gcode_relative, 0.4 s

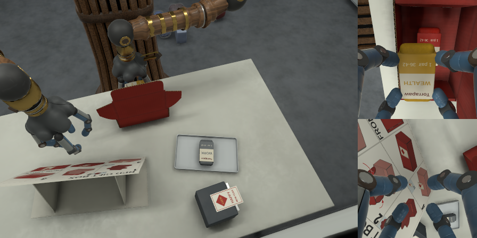R 659 -155 259, 3 15 -99, -30 94 13, 49, tips 0 -34 178, 34 0 179, 0 34 179, -34 0 179. L 403 43 136, -1 1 -100, 63 78 0, 76, tips 0 48 178, 47 -2 178, 2 -47 178, -47 1 178. Base. Camera 1057 99 992, -48 9 -87, 18 98 0

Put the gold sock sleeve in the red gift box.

T1 G91 G1 X-0.3 Y0.4 Z0.2 A0.0 B0.0 C0.0 S49.6
T2 G91 G1 X0.8 Y-3.3 Z-8.7 A-0.3 B-0.2 C-0.2 S60.7
